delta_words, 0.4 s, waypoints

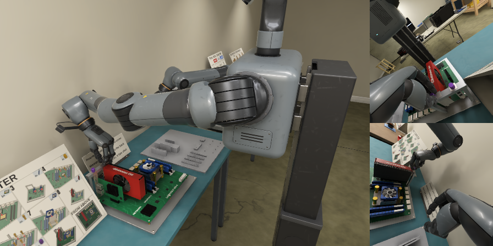R -141 494 1078, 0 100 0, -95 0 -31, 7, tips 16 30 124, 25 63 125, 6 44 74, -13 40 67. L -314 551 832, 1 100 0, -94 1 33, 3, tips 17 -36 124, 24 -56 125, 6 -56 124, -13 -42 57. Base. Camera 702, 0 43 90, 100 0 0

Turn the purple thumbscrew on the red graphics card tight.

R up 1 near 1 tipaway 0 open 1t500500500i500499500m500500500r500500499 L up 1 near 1 cw 3 tipleft 1 close 3t501485495i499509497m500506497r500499499 B500500500
